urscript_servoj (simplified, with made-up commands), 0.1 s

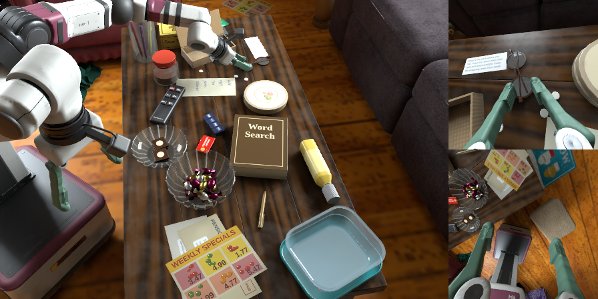R joints 116 8 3 -157 114 -161, 527 2 807, 0 0 -100, 0 -100 0, 100. L joints -5 76 56 -128 39 41, 355 735 494, 36 63 -69, 87 -49 0, 28. Torso joints 350. Camera 937 -193 1350, -37 53 -76, 81 58 0
right: servoj([2.0243, 0.1354, 0.0576, -2.7352, 1.9970, -2.8078])
right: rq_move(0)
left: servoj([-0.0821, 1.3285, 0.9692, -2.2346, 0.6729, 0.7236])
left: rq_move(185)
set_torso([0.350])

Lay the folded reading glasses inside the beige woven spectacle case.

right: servoj([2.0200, 0.1352, 0.0664, -2.7350, 2.0011, -2.8056])
left: servoj([-0.0608, 1.3238, 0.9393, -2.2282, 0.6755, 0.6994])
